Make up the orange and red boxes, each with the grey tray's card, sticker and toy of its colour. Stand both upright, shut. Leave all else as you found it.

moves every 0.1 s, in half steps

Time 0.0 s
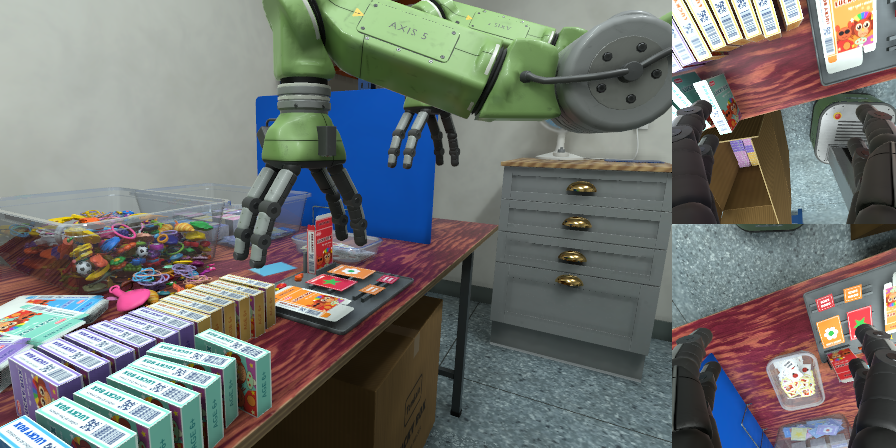C512 R545510449500600500424500435126t518426647i518574647m482574647r482426647e617463425 L493531367500600500576500565126t518574647i518426647m482426647r482574647e566486350

R502498500 L502498500
B504502505
B513508517
B525515533
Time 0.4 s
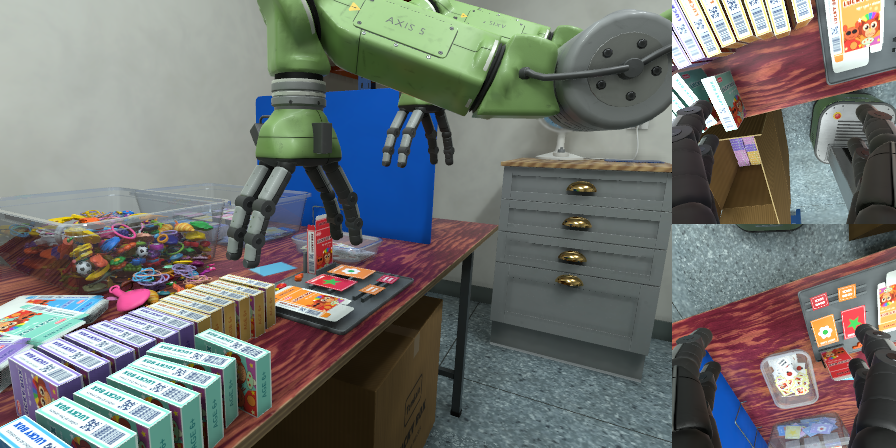C512 R540509447499600500426499433126t518426647i518574647m482574647r482426647e613463425 L491530363500600500574500567126t518574647i518426647m482426647r482574647e564486349

B536522547
B543527556
R492504500 B547530561
B545529560
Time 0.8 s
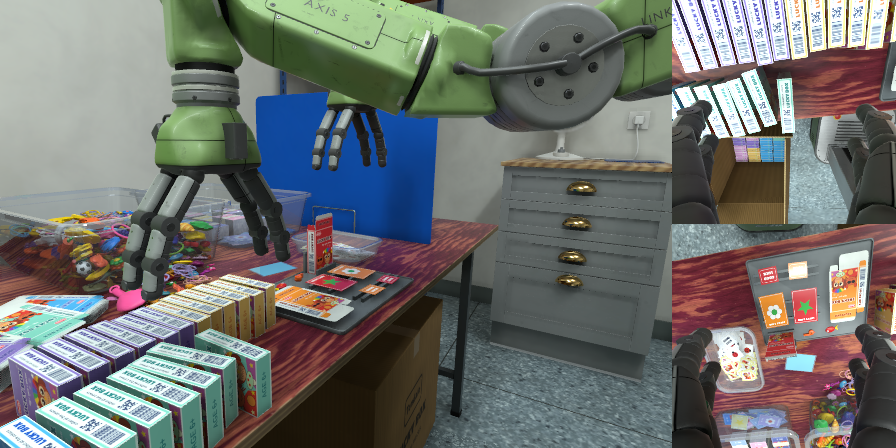C512 R504511435501600500438500421126t518426647i518574647m482574647r482426647e584463425 L470531344501600500562500579126t518574647i518426647m482426647r482574647e547486342

B540526553
B531520542
B520512527
B507505511
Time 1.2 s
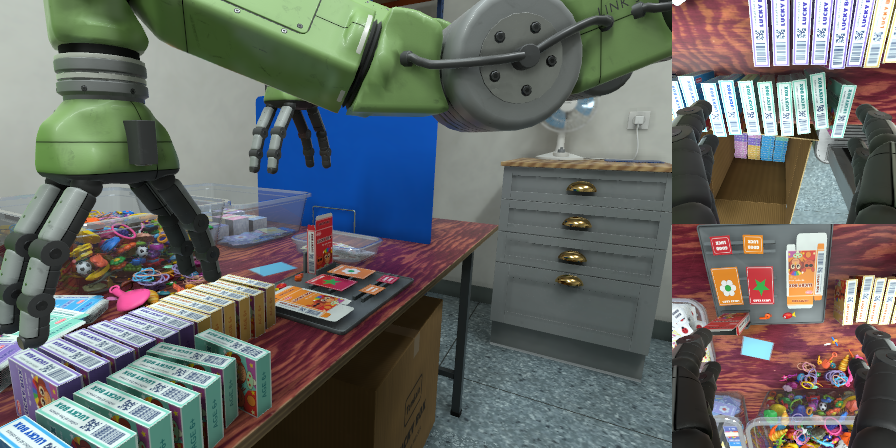C512 R484510422501600500447501415126t518426647i518574647m482574647r482426647e561463421 L459531328501600500553499585126t518574647i518426647m482426647r482574647e535486335

hold
hold
hold
hold
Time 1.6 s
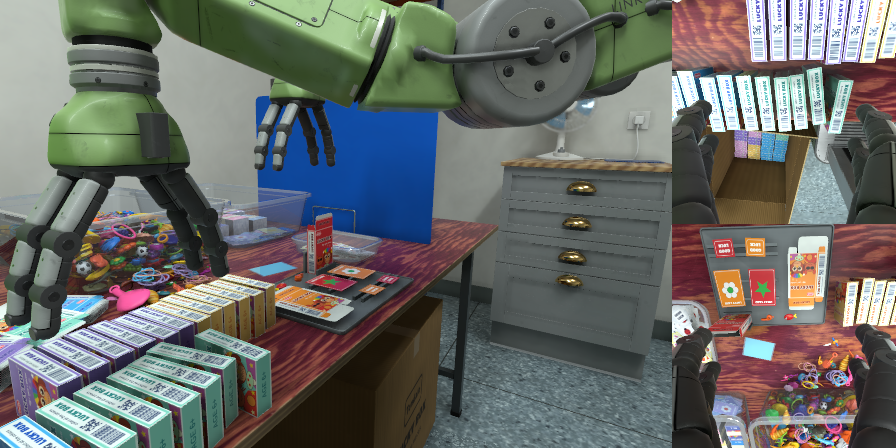C512 R486509423500600500447500415126t518426647i518574647m482574647r482426647e561463421 L461530329500600500553500585126t518574647i518426647m482426647r482574647e535486334

hold
hold
hold
hold
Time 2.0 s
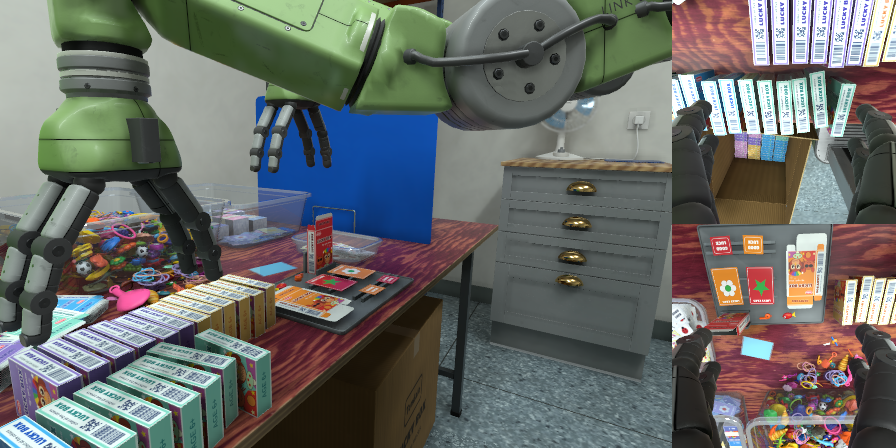C512 R485510422500600500447500415126t518426647i518574647m482574647r482426647e561463421 L460531328500600500553500585126t518574647i518426647m482426647r482574647e535486334

hold
R504498502500498500500 L502498504500502500500t500499500i500501500m500501500r500499500
R508500514500488500500t500506500i500494500m500494500r500506500 L502498516500512500500t500494500i500506500m500506500r500494500
R517498528500474500500t500512500i500489500m500489500r500511500 L501494536500526500500t500488500i500512500m500512500r500488500
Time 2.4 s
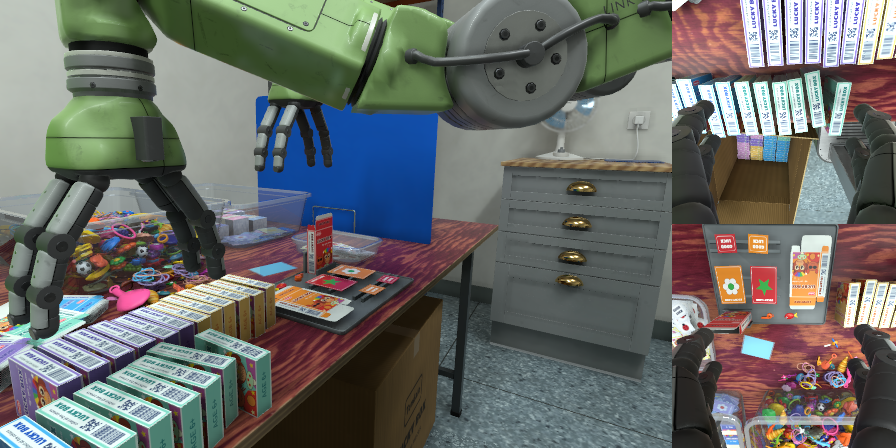C512 R486510424500600500452500412125t518430647i518570647m482570647r482430647e561463422 L460531331500600500558500582124t518570647i518430647m482430647r482570647e535486335

R533498551500454500500t500511500i500489500m500489500r500511500 L502488564500546500500t500489500i500512500m500512500r500488500
R544496573500436500500t500509499i500489499m500489499r500511499 L504484590500566500500t500491500i500511500m500511500r500489500
R552496587500424500500t500506500i500491500m500491500r500504500 L505482606500576502500t500494500i500511500m500511500r500489500
R554496591500420500500t500505500i500496500m500496500r500504500e535508531 L505482610500580502500t500495500i500511500m500511500r500489500e496498518
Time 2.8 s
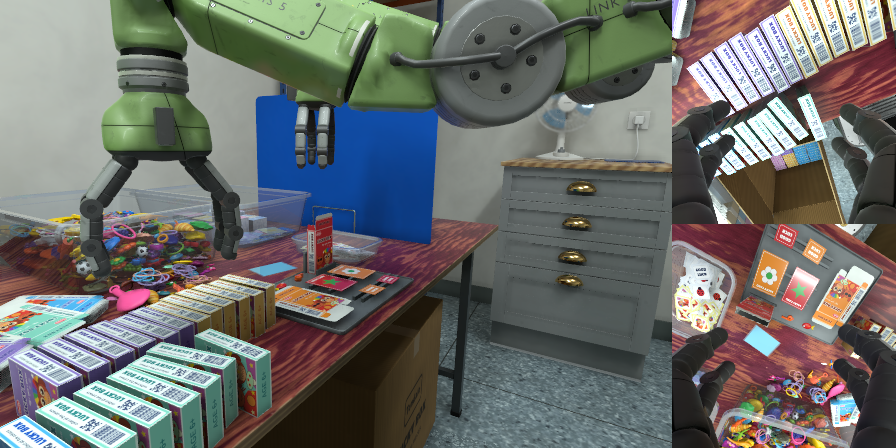C512 R495509440500600500499500400099t518442647i518557647m482557647r482441647e569462427 L460528350500600499589501545097t518558647i518445647m482445647r482555647e534486340

R556498591500416500500t500500501i500495501m500495501r500506501e531518531 L503484610502582500500t500495500i500511500m500511500r500489500e494496518
R554496591502416500500t500511502i500476500m500476500r500526500e529516531 L503486610502584498500t500493500i500511500m500511500r500489500e483484536
R554496591502416500500t500500499i500499500m500499500r500502500e525514531 L511488610500584498500t500492500i500510500m500510500r500490500e487484522
R554498591502414498500t500504500i500495500m500495500r500505500 L523494605500586500500t500492500i500505500m500505500r500496500e495500536
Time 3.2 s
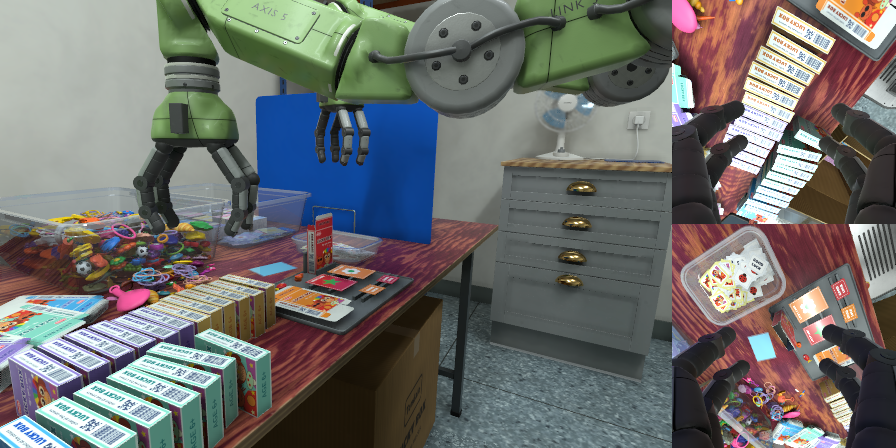C512 R506509459499600499557500418083t518447647i518546648m482546648r482454648e576465433 L462525373500600499599500484077t518550647i518457647m482457647r482543647e532483347

R550500585502414498500t500497499i500512499m500512499r500489499 L540504599502588500500t500491500i500504500m500504500r500496500e507508530
R544502575502412500500i500507499m500507499r500493499 L552510595502592500500t500491500
R537508557502408500500 L560516590502594500500t500495499i500514498m500514498r500485498
R527514543500404500500 L562520588502594500500t500500499i500501500m500501500r500499500
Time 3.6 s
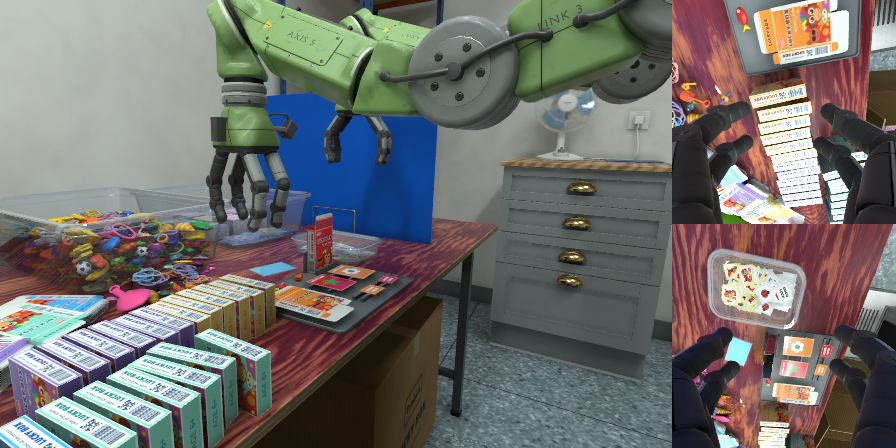C512 R514510474500600500595500470093t518445647i518554647m482554647r482446647e581462438 L473528393499600500567500425060t518541646i518465646m482465646r482535646e535486353

R517516534500402500500 L562518588500594500500t500499500
R513520530502402500500 L562518590500594500500
R513520528502402500500 L562520590500592498500
R515518526502402500500 L560524586502590498500
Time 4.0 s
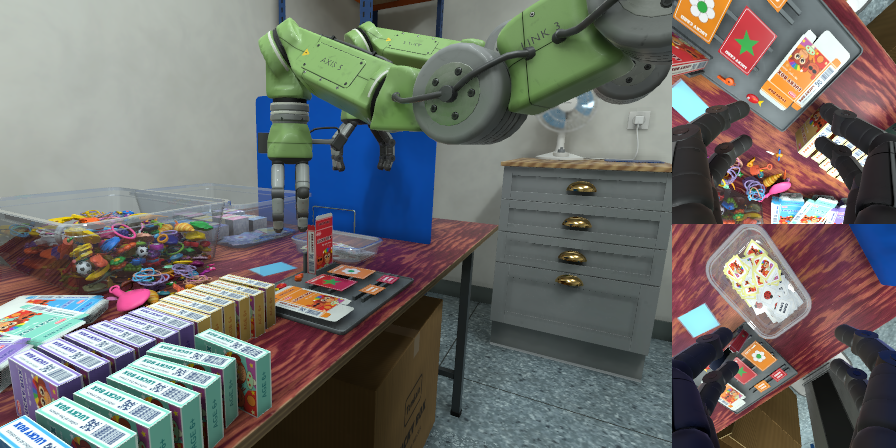C512 R517515481500600500592500540093t518445647i518555647m482555647r482445647e582462440 L486533413500600499504499400064t518540647i518460647m482460647r482540647e538490360

R515516526500408500500 L556538575502582498500
R513516522500416500500e500498506 L550554565502570500500e509536528
R510512516500436500500 L543568553502556500500
R506506510502458500500 L533574543502544500500
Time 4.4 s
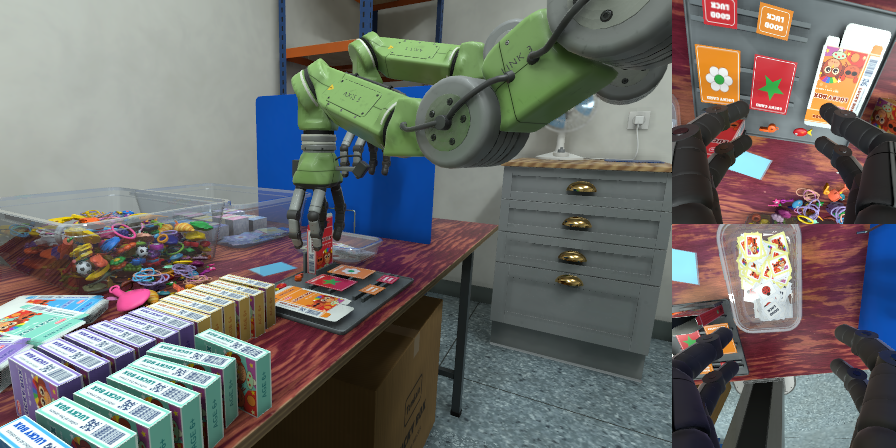C512 R519518486500600500557500582093t518445647i518555647m482555647r482445647e583462442 L496545426500600500457500410064t518540647i518460647m482460647r482540647e541496365

R502502504502478500500 L523562529502530500500
R502500500 L516542516502518500500
L508520506502508500500
hold
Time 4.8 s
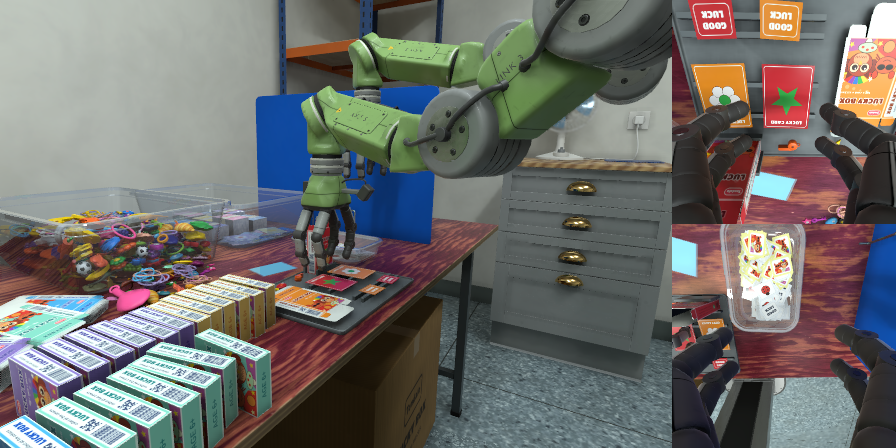C512 R519518486500600500552500585093t518445647i518555647m482555647r482445647e583461442 L498553430500600500446500416064t518540647i518460647m482460647r482540647e542499367

hold
hold
L502500498500500500500
hold
R502498496
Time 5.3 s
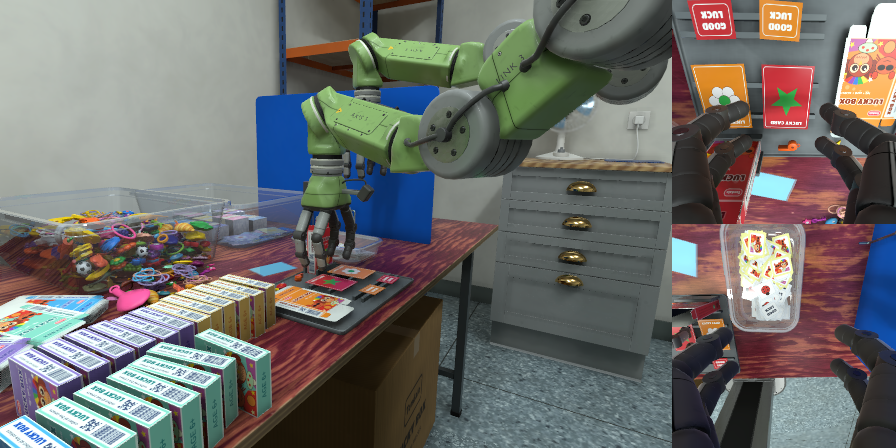C512 R519518486500600500552500585093t518445647i518555647m482555647r482445647e583462442 L498553430500600500446500416064t518540647i518460647m482460647r482540647e542499367

L500498498
hold
hold
hold
L498510498
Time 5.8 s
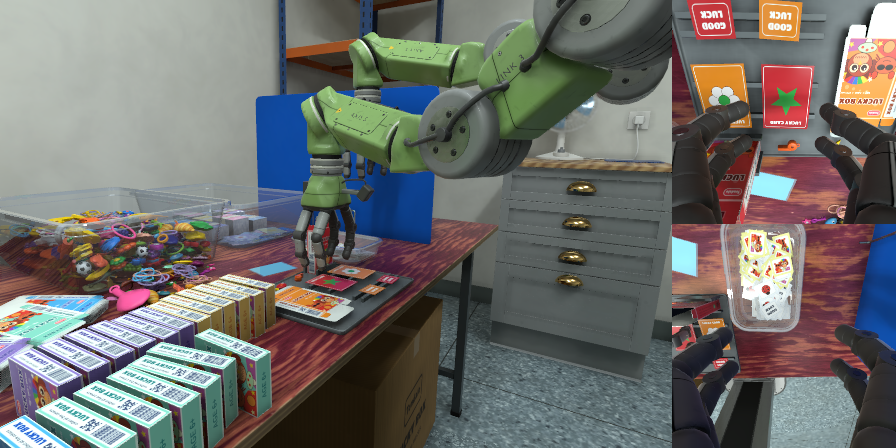C512 R519518486500600500552500585093t518445647i518555647m482555647r482445647e583462442 L498553430500600500446500416064t518540647i518460647m482460647r482540647e542499367

L496522496
L494532496
L494536496500502502500
L496532496
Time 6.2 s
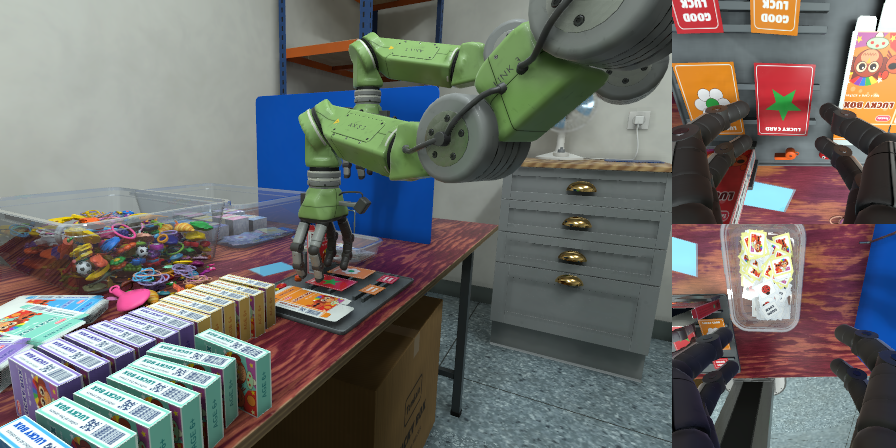C512 R519518486500600500552500585093t518445647i518555647m482555647r482445647e583462442 L497559429500600500446500416064t518540647i518460647m482460647r482540647e541500366

L500524498
L502514498
L502508498
hold
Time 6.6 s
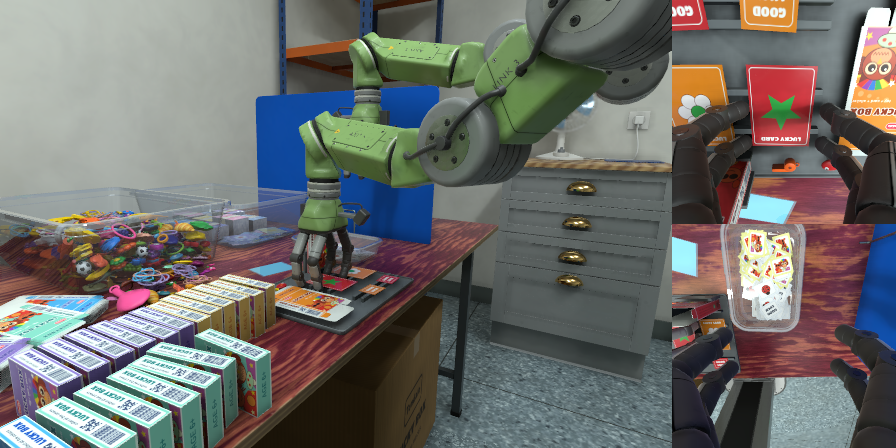C512 R520518486500600500552500585093t518445647i518555647m482555647r482445647e583462442 L497563429500600500445500416064t518540647i518460647m482460647r482540647e542501366

hold
R500498498
hold
Lt500497500i500503500m500503500r500497500
R502498498 Lt500495500i500505500m500505500r500495500
L502502500500500500500t500495500
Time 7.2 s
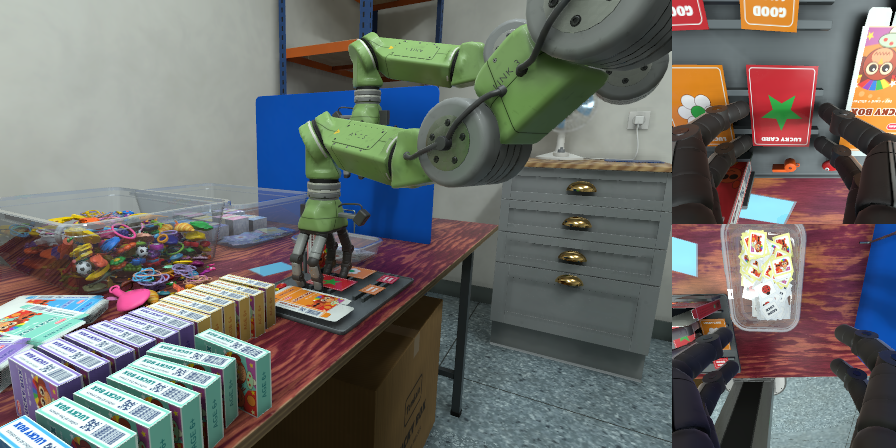C512 R519518486500600500552500585093t518445647i518555647m482555647r482445647e583462442 L497563429500600500445500416061t518538647i518461647m482461647r482538647e542501366

Lt500496500i500505500m500505500r500495500
L500500498t500497500i500505500m500504500
Lt500498500i500502500m500502500r500497500
hold
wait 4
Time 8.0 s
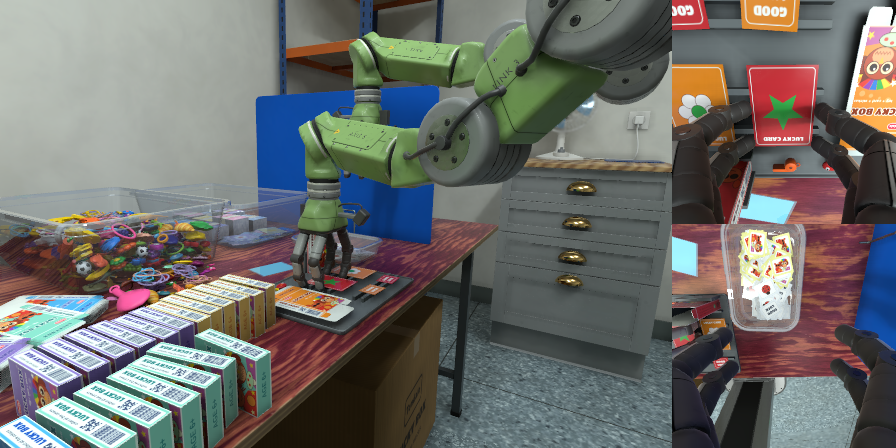C512 R520518486500600500552500585093t518445647i518555647m482555647r482445647e583462442 L497563429500600500445500416056t518535647i518463647m482464647r482536647e542501366

L500494498r500499499
L502486498
L506466498504500504500
L510448498508498510500
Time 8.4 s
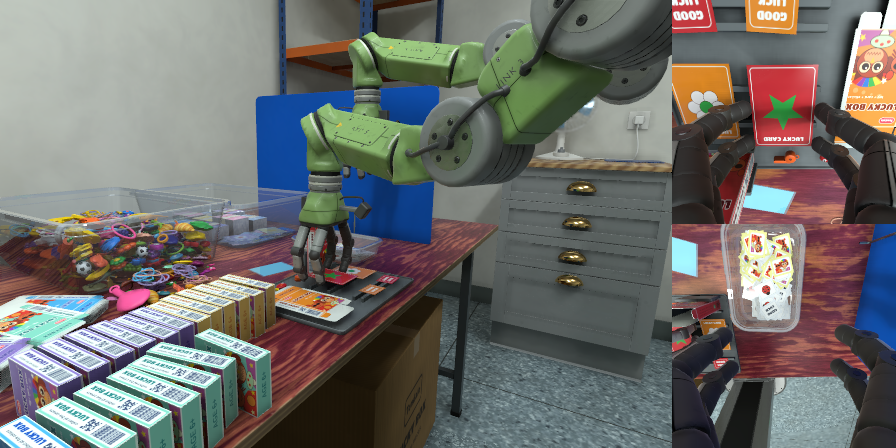C512 R519518486500600500552500585093t518445647i518555647m482555647r482445647e583462442 L497559429498600502445500416056t518535647i518463647m482464647r482536646e542501365

L518430496511498520500
L522416497517498528500
L524414503523498537500
L520418510527498543500
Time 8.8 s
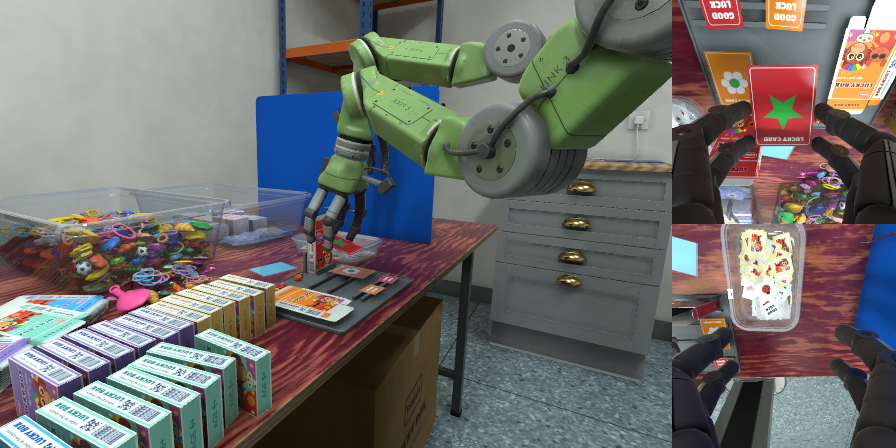C512 R520518486500600500552500585093t518445647i518555647m482555647r482445647e583462442 L501542430475596515447500415056t518535647i518463647m482464647r482536646e551503357

L513428520531500551500
L509436528535500555500
L505442532537500557500
L501444534537500559500
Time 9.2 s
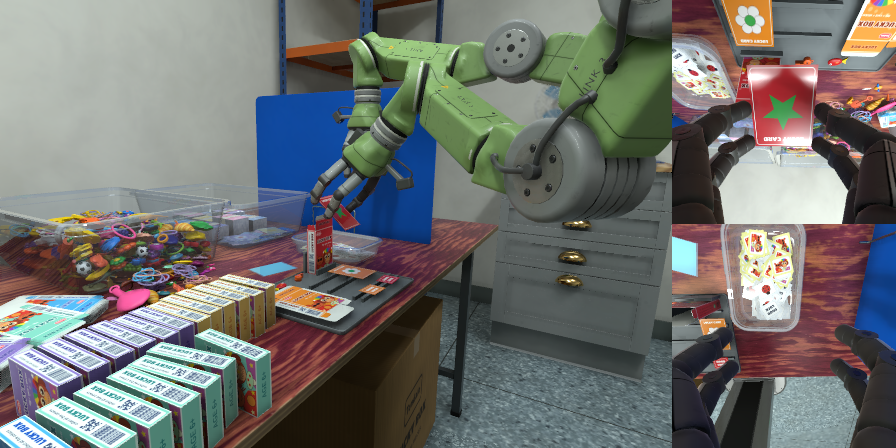C512 R520518486500600500552500585093t518445647i518555647m482555647r482445647e583462442 L501528437441573536447500415056t518535647i518463647m482464647r482536646e559507346

L495454538537500559500
L487464544537500559500m500502499
L477480549535502557500
L473494551531502553500
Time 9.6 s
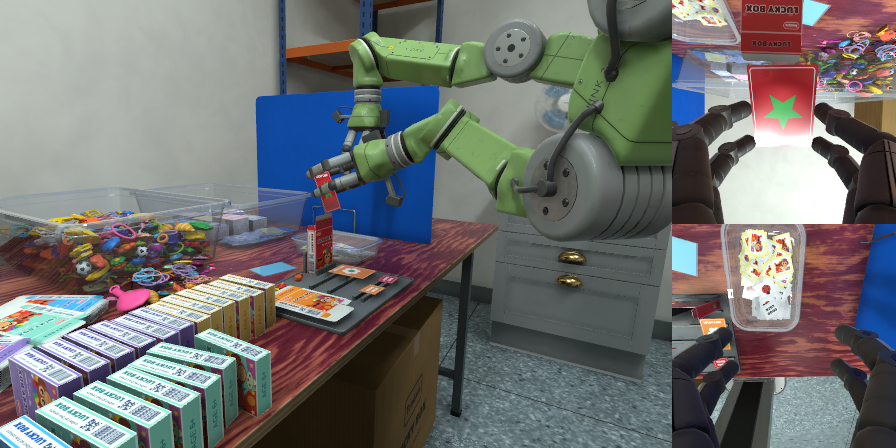C512 R520518486500600500552500585093t518445647i518555647m482555647r482445647e583462442 L497520446419533549448500415056t518535647i518463647m482464646r482536646e562511341

L477500541525502541500
L485502530517502528500
L494502514
L500500504502502506500
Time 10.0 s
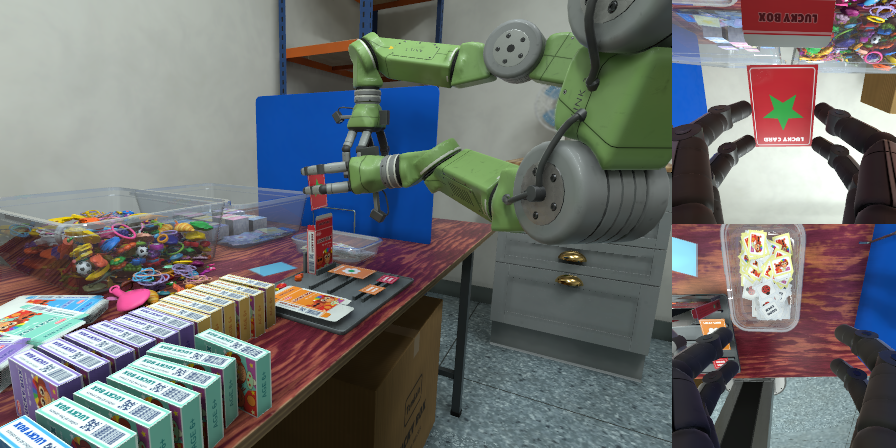C512 R519518486500600500552500585093t518445647i518555647m482555647r482445647e583462442 L494520452416514552447499415056t518535647i518463647m482464646r482536646e561512344

hold
L500500498
L500502498
L502510496498500500500
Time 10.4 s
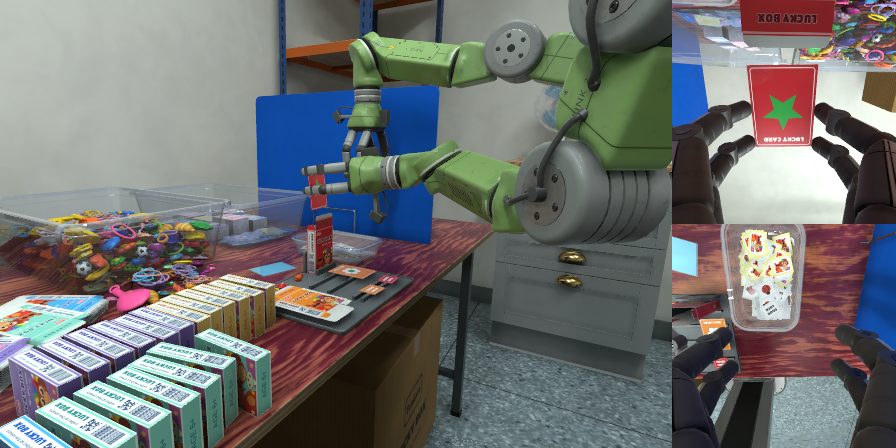C512 R520518486500600500552500585093t518445647i518555647m482555647r482445647e583462442 L494520452416514552447499415056t518535647i518463647m482464646r482536646e561512343

L502520494494500500500
L504526494494500500500
L504526494
L502516496
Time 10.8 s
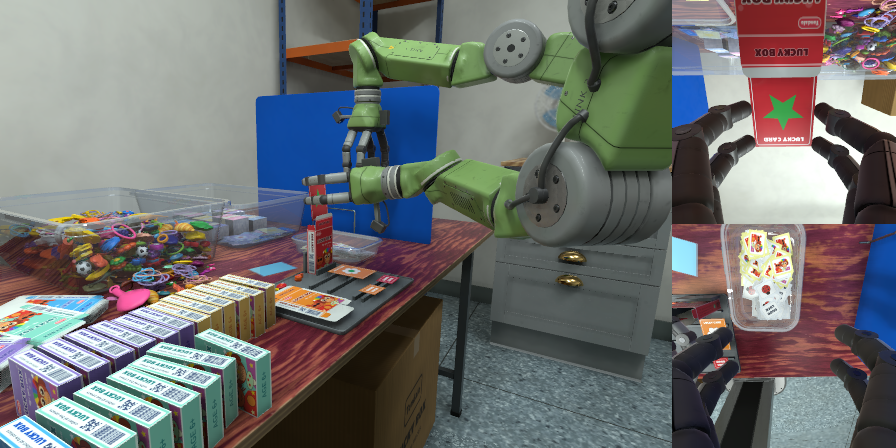C512 R520518486500600500552500585093t518445647i518555647m482555647r482445647e583462442 L494526451416515552447496415056t518535647i518463647m482464646r482536646e561513343

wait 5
L502498498
hold
hold
L502502496
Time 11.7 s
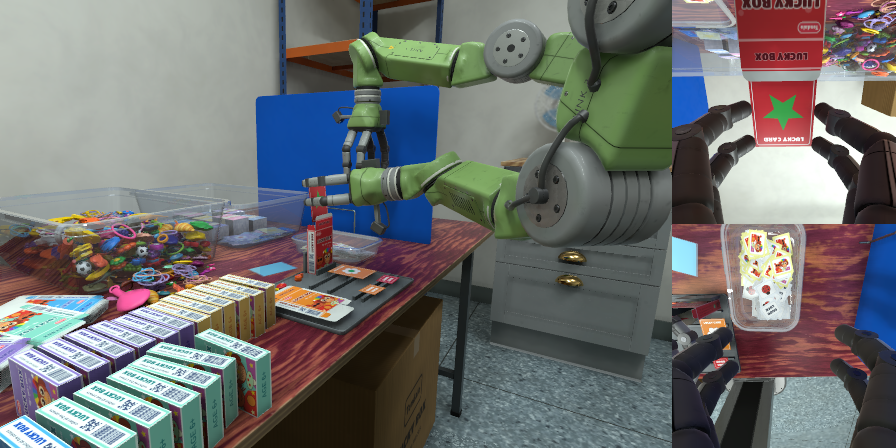C512 R520518486500600500552500585093t518445647i518555647m482555647r482445647e583462442 L494526451416515552447496415056t518535647i518463647m482464646r482536646e561513343

L500506494
L500516494
L500522494
L502526496
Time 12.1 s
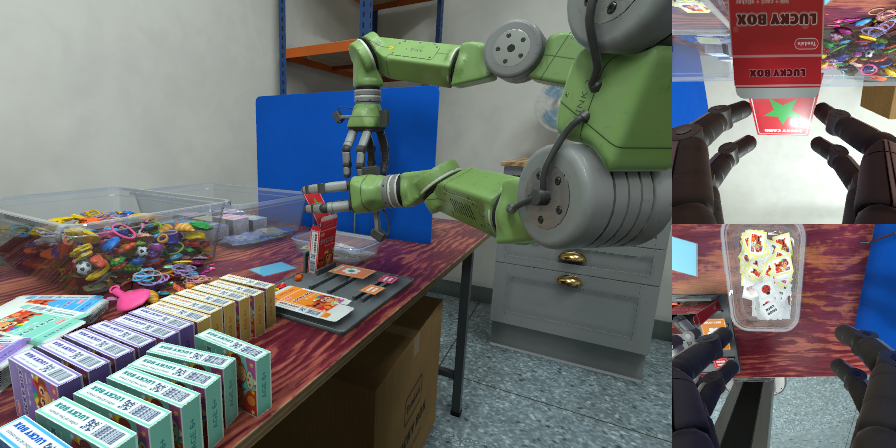C512 R520518486500600500552500585093t518445647i518555647m482555647r482445647e583462442 L494530450416515552447496415056t518535647i518463647m482465646r482535646e561513342

L502528498r500499500
L502522498
L502516498t500498499i500503499m500501500r500498500
L500506498m500502500r500498500
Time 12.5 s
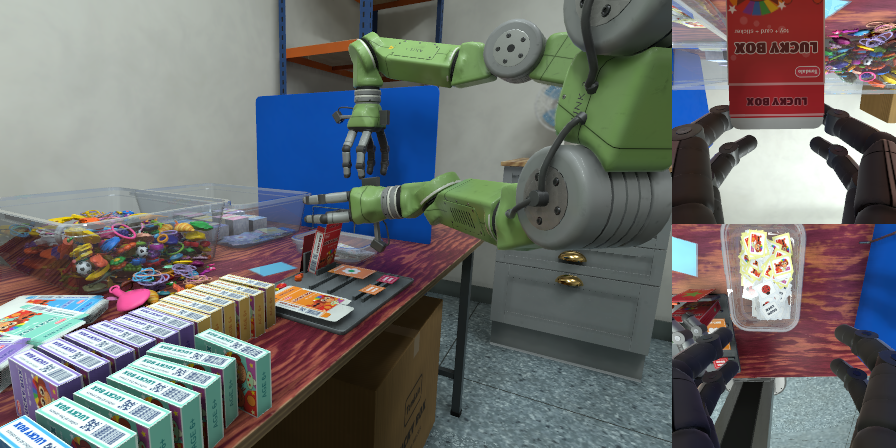C512 R519518486500600500552500585093t518445647i518555647m482555647r482445647e583462442 L494534450416515552447496415052t518533646i518465646m482466646r482534646e561513343

Lt500499499r500498500
Lt500499500i500501500m500501500
Lt500501501i500501501
hold
L502496498
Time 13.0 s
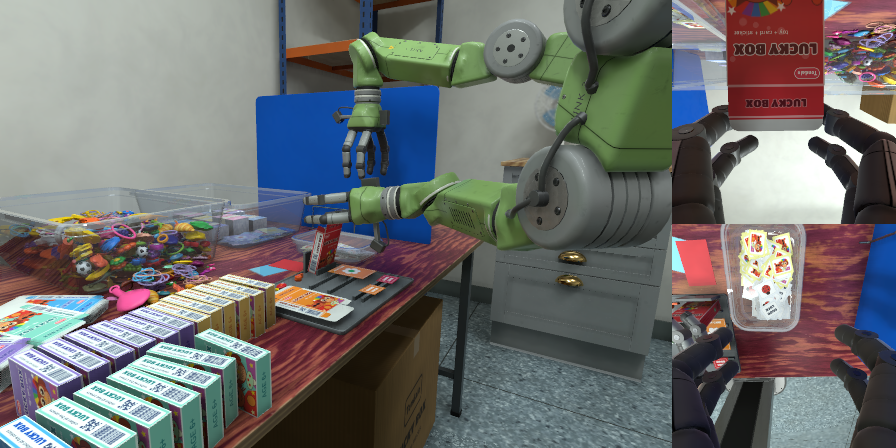C512 R520518486500600500552500585093t518445647i518555647m482555647r482445647e583462442 L494534450416515552447496415051t518533647i518466647m482467646r482533646e561513343

L502488498i500501500
L506480496
L518476488502500500500
L534480481504500500500
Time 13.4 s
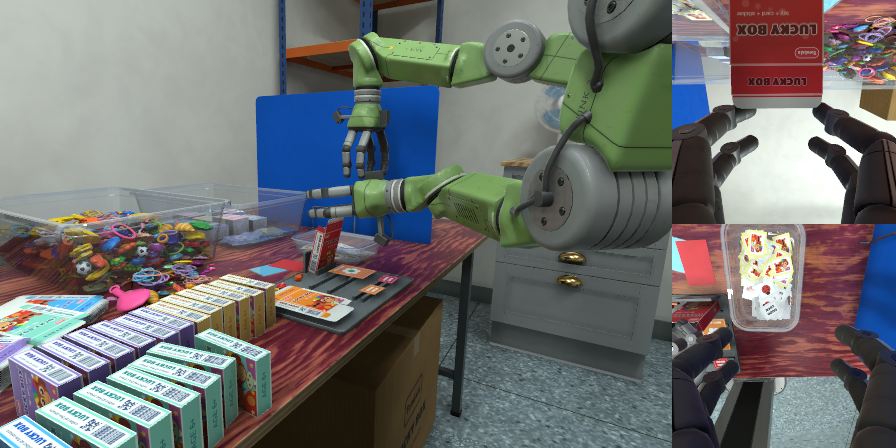C512 R519518486500600500552500585093t518445647i518555647m482555647r482445647e583462442 L497531449416515552447497415051t518533647i518467647m482467646r482533646e562513341

L549490473506500502500
L551504473506500502500
L536522481506500502500
L516532490
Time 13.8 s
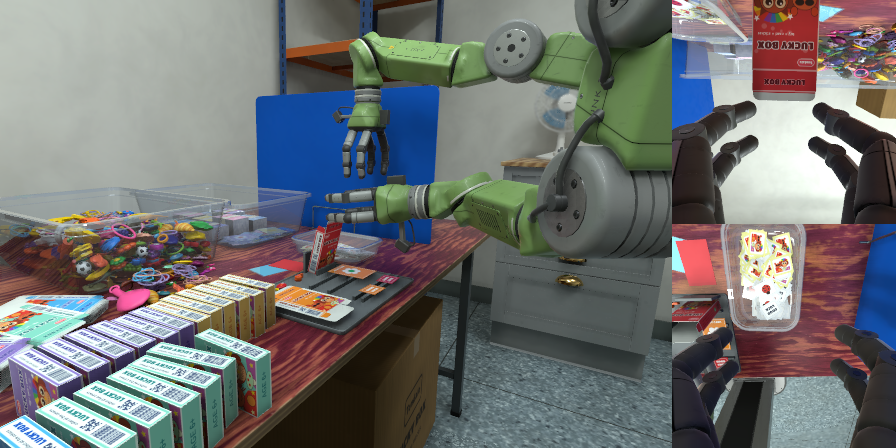C512 R520518486500600500552500585093t518445647i518555647m482555647r482445647e583462442 L505533444416512553447500415051t518533647i518467647m482467646r482533646e563513335

L498530500
L490520508
L484510510
L482502510
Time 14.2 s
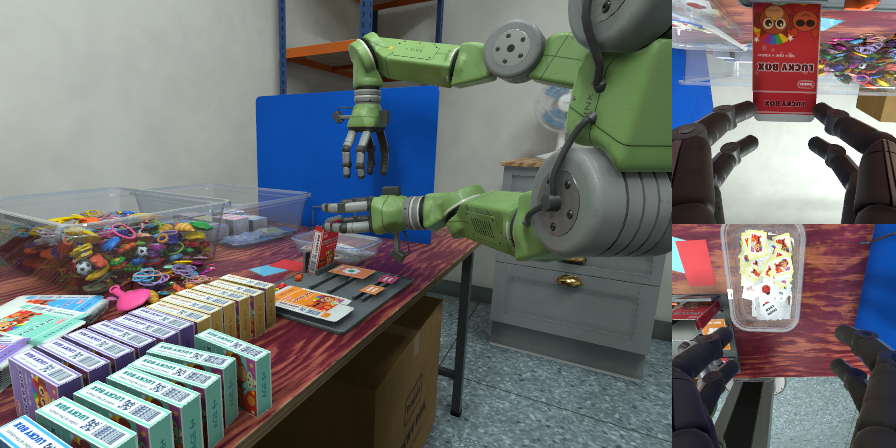C512 R519518486500600500552500585093t518445647i518555647m482555647r482445647e583462442 L503537446416512553447500415051t518533647i518467647m482467646r482533646e562514337

L484500510
L486498510
L488496508
L492498504
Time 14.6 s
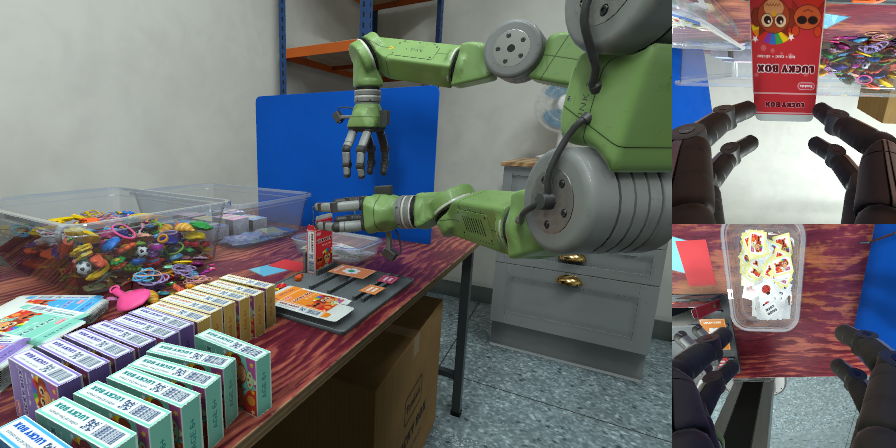C512 R520518486500600500552500585093t518445647i518555647m482555647r482445647e583462442 L500537448416512553447500415051t518533647i518467647m482467646r482533646e562514340

L496500500
hold
hold
hold
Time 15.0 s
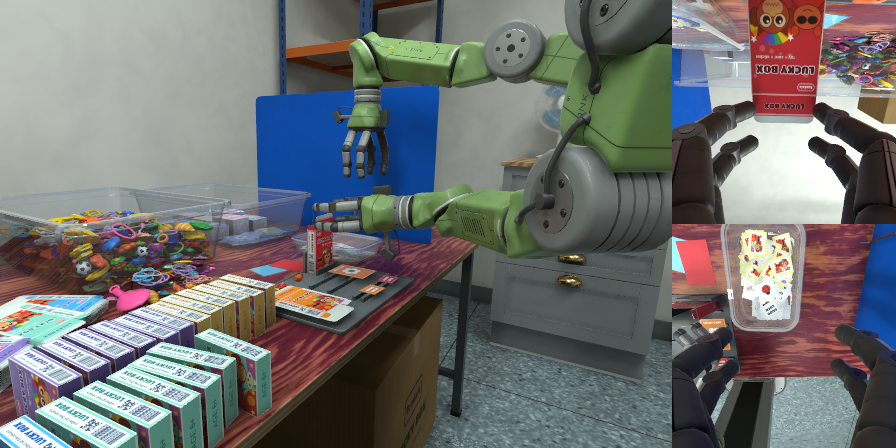C512 R520518486500600500552500585093t518445647i518555647m482555647r482445647e583462442 L499537448416512553447500415051t518533647i518467647m482467646r482533646e562514340

L504490496t500501500i500499500m500499501r500501501
L506480496498500496500
L504466496494500488500
L500452498487498478500
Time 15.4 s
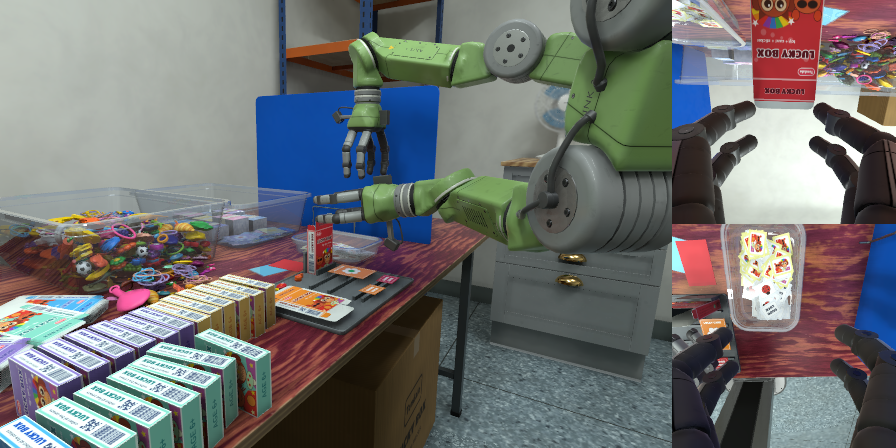C512 R520518486500600500552500585093t518445647i518555647m482555647r482445647e583462442 L500532448417519552447500415052t518534647i518466647m482466647r482534647e562513339

L492442502477498463500
L484442510469500451500
L476454519465502443500
L465470527463502441500
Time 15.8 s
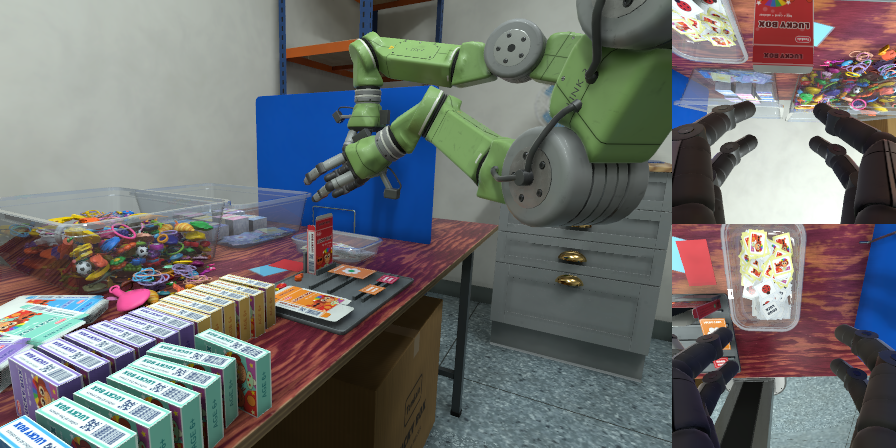C512 R520518486500600500552500585093t518445647i518555647m482555647r482445647e583462442 L496523450430557543447500415052t518534647i518466647m482466647r482534647e560509349

L455482533464502439500
L447492537462500439500
L443498537462500439500
L443502535464500439500
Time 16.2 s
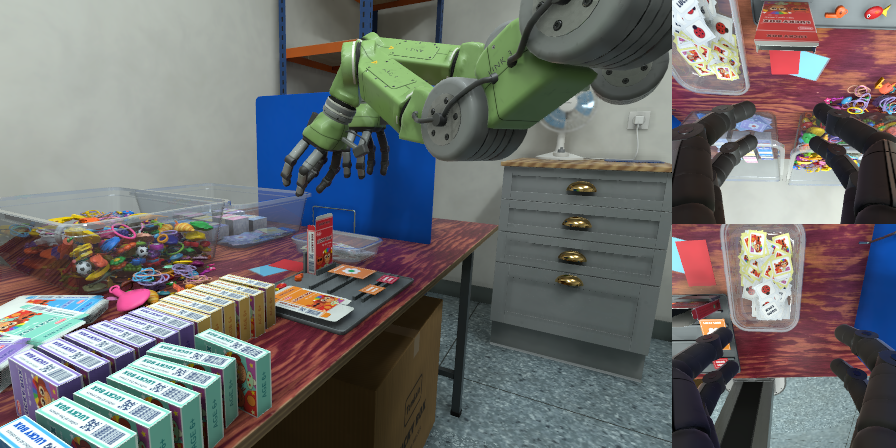C512 R520518486500600500552500585093t518445647i518555647m482555647r482445647e583462442 L485523458463590523447500415052t518534647i518466647m482466647r482534647e544495375

L447504531467498445500
L453506527473496453500
L461508521479498461500
L470506515483498470500
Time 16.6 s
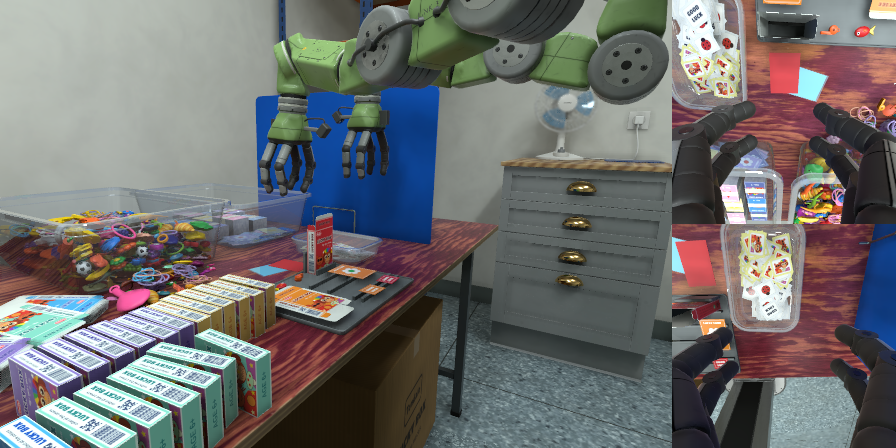C512 R519518486500600500552500585093t518445647i518555647m482555647r482445647e583462442 L476525463494600503449500414052t518534647i518466647m482466647r482534647e524470395

L482504510489498480500
L494498502
hold
hold
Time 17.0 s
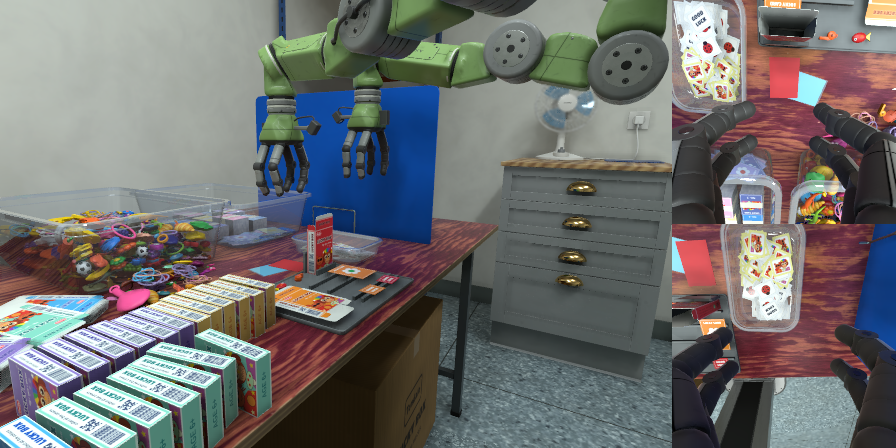C512 R520518486500600500552500585093t518445647i518555647m482555647r482445647e583462442 L474525464500600500449500414052t518534647i518466647m482466647r482534647e518459400

hold
hold
L500500498
R500506498e496508502 L500506498e498502502
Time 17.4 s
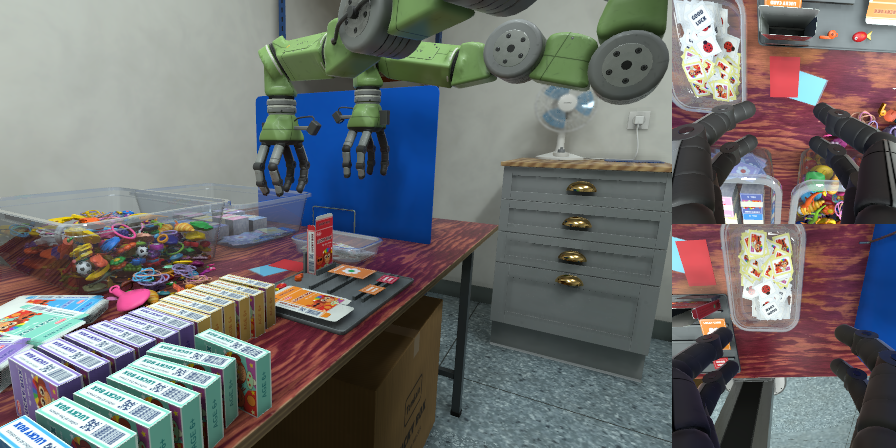C512 R519518486500600500552500585093t518445647i518555647m482555647r482445647e583462442 L474526464500600500449500414052t518534647i518466647m482466647r482534647e518459400

R502518498e496520502 L502518496e498516502
R502534496e498534502 L502532496e498530502
R502546498e498544502 L502544498e498538502
R500552498e496550502 L502552498e498544502
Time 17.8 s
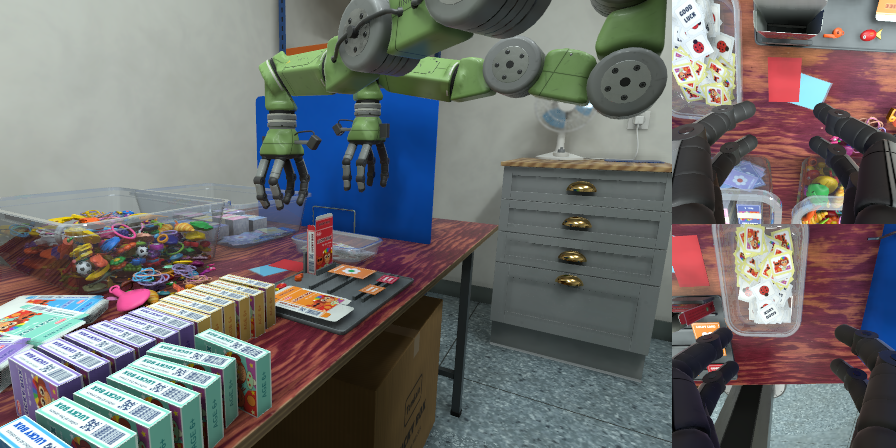C512 R520527486500600500552500585093t518445647i518555647m482555647r482445647e583468442 L474534464500600500449500414052t518534647i518466647m482466647r482534647e518465400

R500548498e496548502 L502548498e498544502
R500544498e498546502 L502544496e498542502
R502540496e498544502 L502538496e498540500
R502538496e498542502 L502538496e498540502
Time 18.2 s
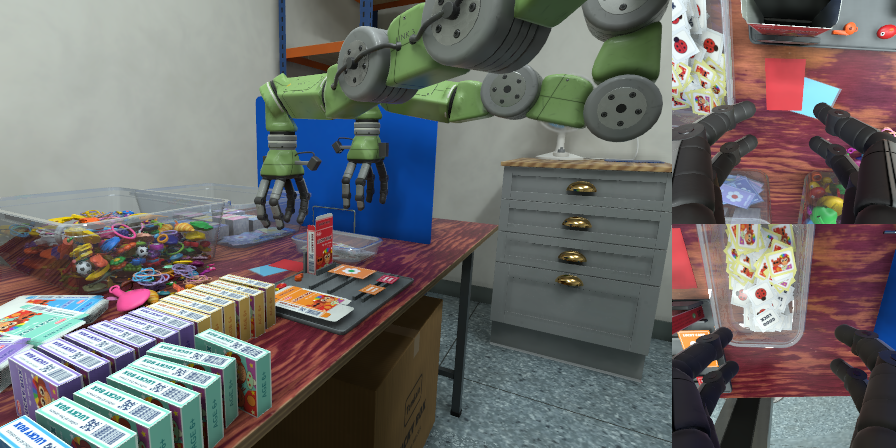C512 R520536486500600500552500585093t518445647i518555647m482555647r482445647e583478442 L474544464500600500449500414052t518534647i518466647m482466647r482534647e518475400

R502540498e496542502 L502540496e498540502
R500540498e496542502 L502540496e498540502
R500536498e496540502 L500536496e498538502
R500524498e496534502 L500524496e498534502
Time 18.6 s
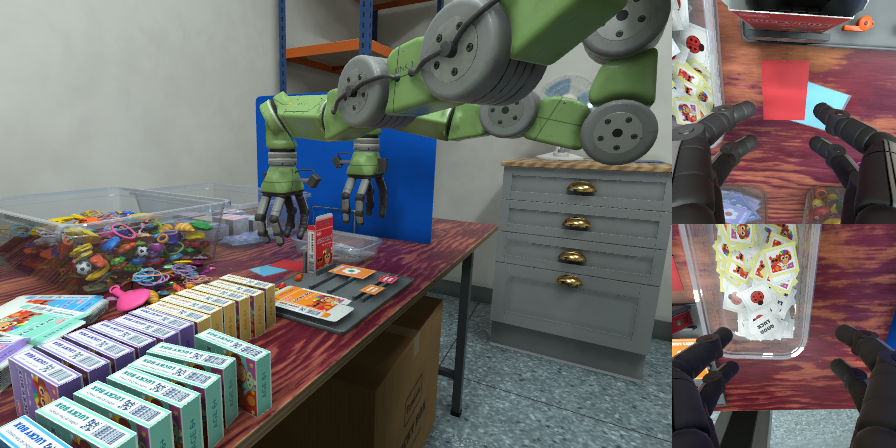C512 R519545486500600500552500585093t518445647i518555647m482555647r482445647e583487442 L474552464500600500449500414052t518534647i518466647m482466647r482534647e518484400

R502510498
hold
hold
hold
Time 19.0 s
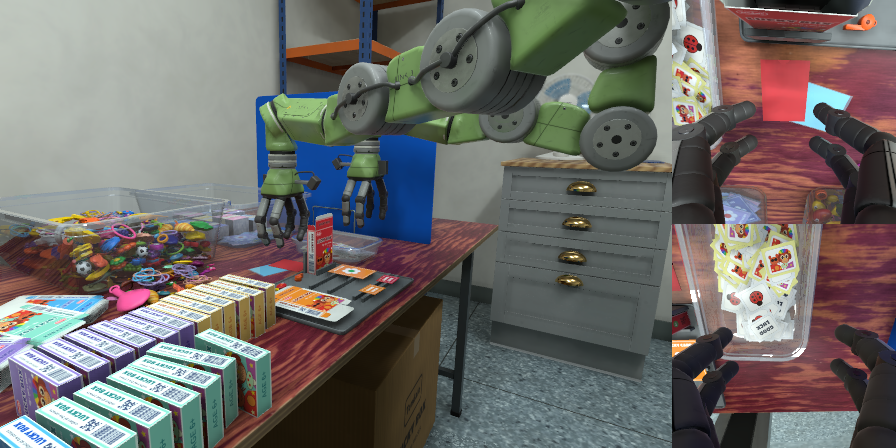C512 R520545486500600500552500585093t518445647i518555647m482555647r482445647e583489442 L474553464500600500449500414052t518534647i518466647m482466647r482534647e518487400

hold
L502512496
L504522496
L504534496
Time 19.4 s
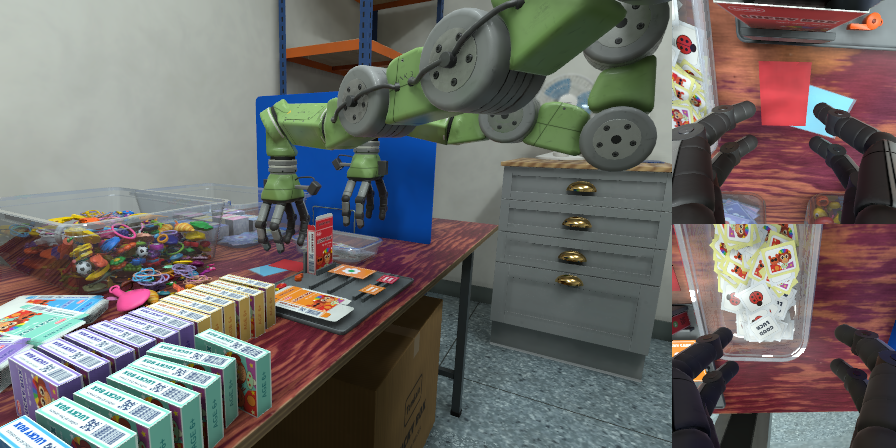C512 R520545486500600500552500585093t518445647i518555647m482555647r482445647e583489442 L474556464500600500449500414052t518534647i518466647m482466647r482534647e518487400

L504540496
L504538494
L504528496
L502516498
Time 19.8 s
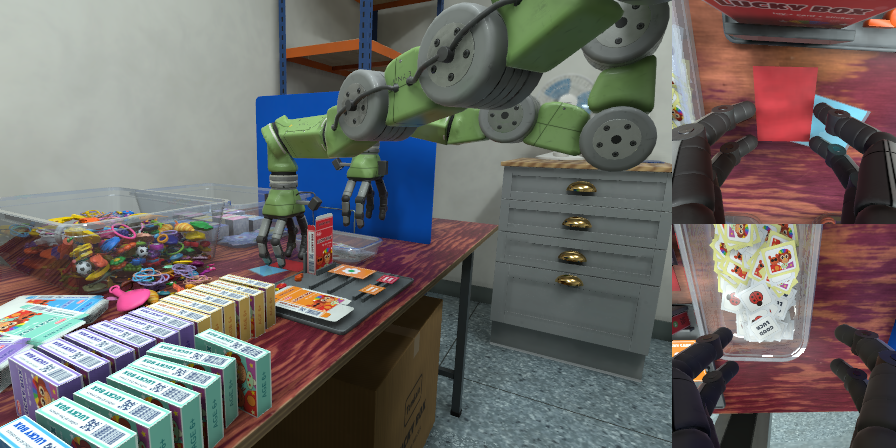C512 R520545486500600500552500585093t518445647i518555647m482555647r482445647e583489442 L475564464500600500449500414052t518534647i518466647m482466647r482534647e518489401

L502508498
L502504496
hold
hold
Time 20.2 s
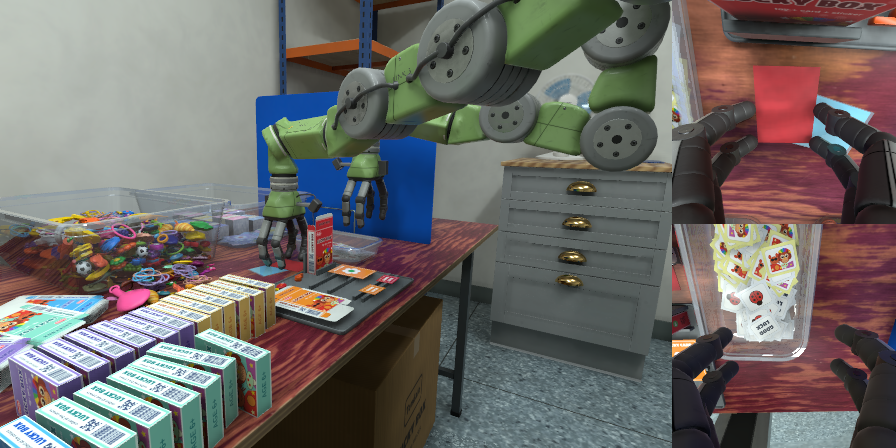C512 R520545486500600500552500585093t518445647i518555647m482555647r482445647e583489442 L475564464500600500449500414052t518534647i518466647m482466647r482534647e518488401

L502490494
L502474494
L500454496
L502442498
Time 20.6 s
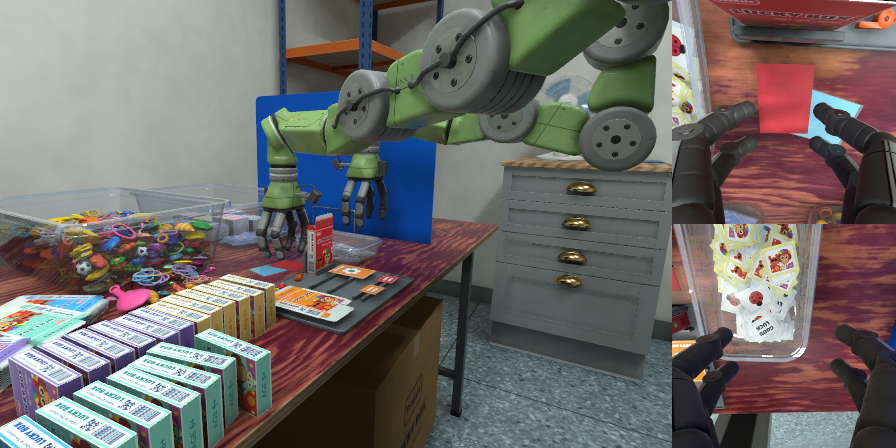C512 R520546486500600500552500585093t518445647i518555647m482555647r482445647e583489442 L475558464500600500449500414052t518534647i518466647m482466647r482534647e519489400

L502448496
L502464496
L502480496
hold
